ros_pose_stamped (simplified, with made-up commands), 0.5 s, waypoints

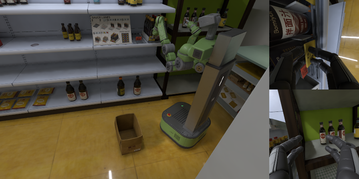R 449 -327 1155, 77 -61 17, -60 -79 -11, 64, tips 18 -40 146, 18 40 147, -18 41 146, -18 -40 147. L 674 -21 964, 50 -19 -85, -72 45 -52, 0, tips 19 -9 137, 18 -22 147, -18 -20 147, -18 -3 139. Base. Camera -497 1189 1489, 61 -51 -60, -62 -78 3
right_pose: {position: {x: 0.4493, y: -0.3275, z: 1.1554}, orientation: {x: 0.595, y: -0.248, z: 0.735, w: 0.210}}
right_gripper: {position: 0.0641}
right_thumb: {thumb_x: 0.0184, thumb_y: -0.0398, thumb_z: 0.1464}
right_index: {index_x: 0.0184, index_y: 0.0403, index_z: 0.1467}
right_middle: {middle_x: -0.0184, middle_y: 0.0406, middle_z: 0.1463}
right_ring: {ring_x: -0.0184, ring_y: -0.0401, ring_z: 0.1466}
left_pose: {position: {x: 0.6738, y: -0.0206, z: 0.9641}, orientation: {x: -0.478, y: 0.834, z: -0.213, w: 0.176}}
left_gripper: {position: 0.0000}
left_thumb: {thumb_x: 0.0185, thumb_y: -0.0085, thumb_z: 0.1370}
left_index: {index_x: 0.0184, index_y: -0.0222, index_z: 0.1473}
left_middle: {middle_x: -0.0184, middle_y: -0.0204, middle_z: 0.1468}
left_ring: {ring_x: -0.0184, ring_y: -0.0032, ring_z: 0.1393}
base: {forward: 0.0000, left: 0.0000, turn_left: 0.000}

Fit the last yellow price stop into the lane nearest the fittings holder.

right_pose: {position: {x: 0.4495, y: -0.3276, z: 1.1553}, orientation: {x: 0.595, y: -0.248, z: 0.735, w: 0.210}}
right_gripper: {position: 0.0643}
right_thumb: {thumb_x: 0.0184, thumb_y: -0.0399, thumb_z: 0.1464}
right_index: {index_x: 0.0184, index_y: 0.0404, index_z: 0.1468}
right_middle: {middle_x: -0.0184, middle_y: 0.0403, middle_z: 0.1462}
right_ring: {ring_x: -0.0184, ring_y: -0.0398, ring_z: 0.1466}
left_pose: {position: {x: 0.6737, y: -0.0202, z: 0.9553}, orientation: {x: -0.468, y: 0.839, z: -0.210, w: 0.182}}
left_thumb: {thumb_x: 0.0185, thumb_y: -0.0111, thumb_z: 0.1343}
left_index: {index_x: 0.0184, index_y: -0.0148, index_z: 0.1453}
left_middle: {middle_x: -0.0184, middle_y: -0.0143, middle_z: 0.1450}
left_ring: {ring_x: -0.0184, ring_y: -0.0058, ring_z: 0.1376}
